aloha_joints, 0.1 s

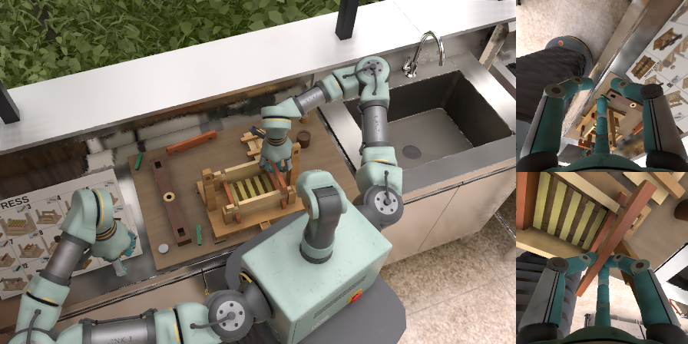R joints 109 43 -111 126 -113 95 -23, 399 -198 168, 0 -6 -100, -28 -96 6, 8, tips 0 -17 146, 8 7 143, -6 7 144. L joints 114 71 -84 127 -117 137 54, 330 338 306, -1 0 -100, 71 71 0, 31, tips 0 24 147, 20 -12 147, -20 -12 147. Torso joints 401. Base. Camera -245 350 1352, 46 -34 -82, -59 -81 0
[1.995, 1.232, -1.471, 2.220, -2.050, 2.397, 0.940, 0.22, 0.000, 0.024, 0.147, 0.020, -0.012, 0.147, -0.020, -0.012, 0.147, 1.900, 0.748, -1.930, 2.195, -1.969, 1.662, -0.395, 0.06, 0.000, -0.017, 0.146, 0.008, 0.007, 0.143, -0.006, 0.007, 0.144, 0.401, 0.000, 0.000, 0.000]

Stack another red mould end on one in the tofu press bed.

[1.995, 1.232, -1.471, 2.220, -2.050, 2.397, 0.940, 0.22, 0.000, 0.024, 0.147, 0.020, -0.011, 0.146, -0.020, -0.012, 0.147, 1.877, 0.750, -1.939, 2.219, -2.014, 1.642, -0.353, 0.00, 0.000, -0.008, 0.142, 0.004, 0.002, 0.141, -0.003, 0.001, 0.141, 0.401, 0.000, 0.000, 0.000]
